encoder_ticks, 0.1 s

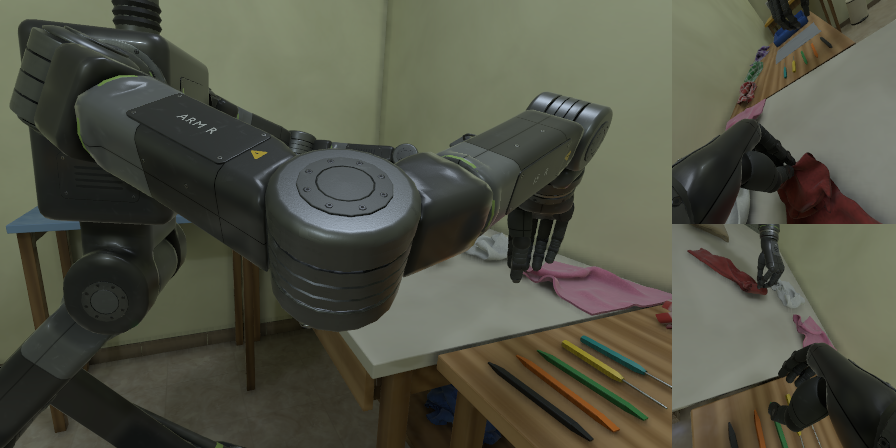R joints 69 40 -54 81 84 -72 -26, 570 -180 942, 0 0 -100, 53 85 0, 37, tips 15 21 124, 21 73 125, 4 73 125, -12 73 122, -28 75 109. L joints 67 41 -66 71 96 -55 -41, 595 190 863, 6 -9 -99, -51 85 -10, 0, tips 14 -40 124, 22 -49 125, 5 -44 123, -12 -47 122, -28 -49 110. Torso joints 281. Base. Camera 236 -663 1139, 13 96 -26, 99 -12 4
2830,2500,1433,2973,3001,1227,1757,37,15,21,124,21,73,125,4,73,125,-12,73,122,-28,75,109,2815,2511,1294,2861,3142,1427,1582,0,14,-40,124,22,-49,125,5,-44,123,-12,-47,122,-28,-49,110,281,0,0,2048

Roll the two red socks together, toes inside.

2830,2500,1433,2974,3001,1227,1757,37,15,21,124,21,73,125,4,72,125,-12,72,121,-27,76,109,2808,2515,1302,2862,3152,1431,1572,0,20,-72,108,18,-30,116,5,-39,120,-12,-48,122,-28,-49,110,281,0,0,2048
